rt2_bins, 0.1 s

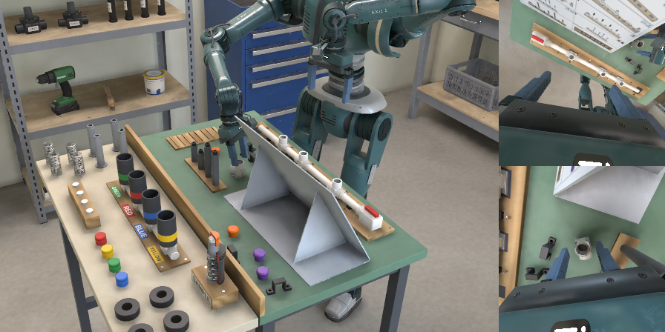R 485 -5 66, -6 19 -98, 96 29 0, 50. L 383 242 344, 0 0 -100, 0 -100 0, 110. Base. Camera 1554 1145 997, -59 -61 -52, -72 69 1

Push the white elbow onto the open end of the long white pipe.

0 128 128 120 128 128 128 140 128 128 128 128 128 128 0 128 128 128
